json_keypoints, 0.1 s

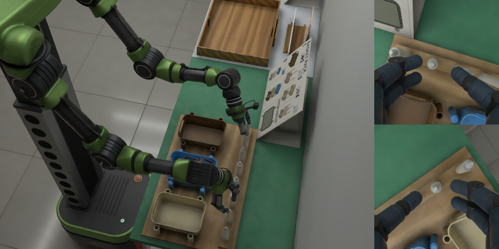R 714 -266 1048, 31 -18 -93, -49 -87 0, 34, tips 0 -26 145, 12 24 146, -12 24 146. L 714 75 1050, 36 8 -93, 21 -98 0, 34, tips 0 26 145, 12 -25 146, -12 -25 146. Base. Camera 762 -953 2483, -16 56 -81, 97 26 -1
{"right": {"points": [676.4, -245.3, 1160.4, 727.2, -243.1, 1048.5, 700.9, -289.8, 1048.5], "thumb": [0.0, -26.2, 145.5], "index": [11.5, 24.5, 146.3], "middle": [-11.5, 24.5, 146.3]}, "left": {"points": [671.0, 65.9, 1161.1, 720.2, 49.0, 1049.6, 708.7, 101.6, 1049.6], "thumb": [0.0, 25.9, 145.4], "index": [11.5, -25.0, 146.2], "middle": [-11.5, -25.0, 146.2]}, "base": [0.0, 0.0, 0.000]}

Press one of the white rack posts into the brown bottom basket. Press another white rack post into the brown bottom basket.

{"right": {"points": [676.4, -245.2, 1161.4, 727.3, -243.0, 1049.5, 701.0, -289.6, 1049.5], "thumb": [0.0, -26.0, 145.0], "index": [11.5, 24.2, 146.2], "middle": [-11.5, 24.2, 146.2]}, "left": {"points": [670.0, 66.5, 1161.3, 719.1, 49.7, 1049.8, 707.6, 102.2, 1049.8], "thumb": [0.0, 25.8, 145.6], "index": [11.5, -25.3, 146.2], "middle": [-11.5, -25.3, 146.2]}, "base": [0.0, -0.1, 0.000]}
